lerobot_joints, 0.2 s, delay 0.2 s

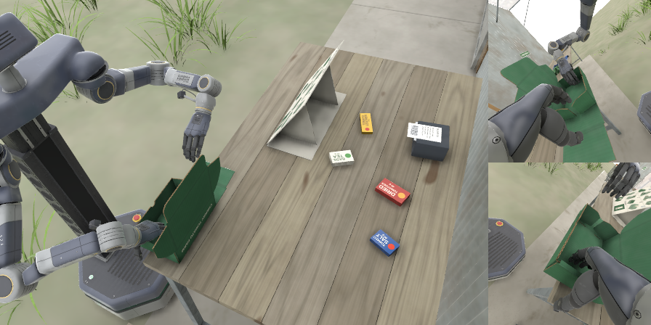R joints 46 55 -78 94 78 -82 -49, 431 -105 850, 0 -10 -99, -1 99 -10, 88, tips 15 -4 125, 21 97 126, 4 100 126, -13 98 122, -28 98 105. L joints 80 65 -80 93 119 -82 -73, 407 243 943, 5 -33 -94, -11 94 -34, 67, tips 15 -7 125, 21 -86 125, 4 -93 125, -12 -103 122, -27 -100 104. Torso joints 550. Base. Camera 1052 -436 1922, -35 54 -76, 89 45 -9
{"right_j1.pos": 45.9, "right_j2.pos": 54.9, "right_j3.pos": -78.0, "right_j4.pos": 94.2, "right_j5.pos": 78.5, "right_j6.pos": -81.7, "right_j7.pos": -49.2, "right_grip.pos": 91, "right_thumb_x.pos": 14.9, "right_thumb_y.pos": -4.0, "right_thumb_z.pos": 124.7, "right_index_x.pos": 21.3, "right_index_y.pos": 97.3, "right_index_z.pos": 125.7, "right_middle_x.pos": 4.3, "right_middle_y.pos": 99.9, "right_middle_z.pos": 125.6, "right_ring_x.pos": -12.7, "right_ring_y.pos": 98.4, "right_ring_z.pos": 121.8, "right_little_x.pos": -27.7, "right_little_y.pos": 98.4, "right_little_z.pos": 105.4, "left_j1.pos": 80.1, "left_j2.pos": 65.0, "left_j3.pos": -80.2, "left_j4.pos": 93.0, "left_j5.pos": 119.1, "left_j6.pos": -82.4, "left_j7.pos": -73.5, "left_grip.pos": 70, "left_thumb_x.pos": 15.3, "left_thumb_y.pos": -7.4, "left_thumb_z.pos": 124.6, "left_index_x.pos": 21.1, "left_index_y.pos": -86.3, "left_index_z.pos": 125.4, "left_middle_x.pos": 4.1, "left_middle_y.pos": -92.8, "left_middle_z.pos": 125.3, "left_ring_x.pos": -12.4, "left_ring_y.pos": -103.3, "left_ring_z.pos": 122.0, "left_little_x.pos": -27.4, "left_little_y.pos": -100.2, "left_little_z.pos": 104.5, "t1.pos": 549.8, "forward.pos": 0.0, "left.pos": 0.0, "turn_left.pos": 0.0}

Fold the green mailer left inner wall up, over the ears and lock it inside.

{"right_j1.pos": 41.6, "right_j2.pos": 55.8, "right_j3.pos": -75.2, "right_j4.pos": 86.9, "right_j5.pos": 82.5, "right_j6.pos": -81.4, "right_j7.pos": -52.1, "right_grip.pos": 91, "right_thumb_x.pos": 15.1, "right_thumb_y.pos": -3.3, "right_thumb_z.pos": 124.7, "right_index_x.pos": 21.3, "right_index_y.pos": 97.1, "right_index_z.pos": 126.0, "right_middle_x.pos": 4.3, "right_middle_y.pos": 97.9, "right_middle_z.pos": 125.1, "right_ring_x.pos": -12.7, "right_ring_y.pos": 97.5, "right_ring_z.pos": 121.8, "right_little_x.pos": -27.7, "right_little_y.pos": 98.8, "right_little_z.pos": 105.4, "left_j1.pos": 92.3, "left_j2.pos": 53.7, "left_j3.pos": -83.4, "left_j4.pos": 78.0, "left_j5.pos": 124.6, "left_j6.pos": -95.3, "left_j7.pos": -94.3, "left_grip.pos": 67, "left_thumb_x.pos": 15.9, "left_thumb_y.pos": -7.9, "left_thumb_z.pos": 124.7, "left_index_x.pos": 21.1, "left_index_y.pos": -86.4, "left_index_z.pos": 125.3, "left_middle_x.pos": 4.1, "left_middle_y.pos": -86.8, "left_middle_z.pos": 125.3, "left_ring_x.pos": -12.4, "left_ring_y.pos": -93.4, "left_ring_z.pos": 122.0, "left_little_x.pos": -28.1, "left_little_y.pos": -94.3, "left_little_z.pos": 107.4, "t1.pos": 550.1, "forward.pos": 0.1, "left.pos": 0.1, "turn_left.pos": 0.0}
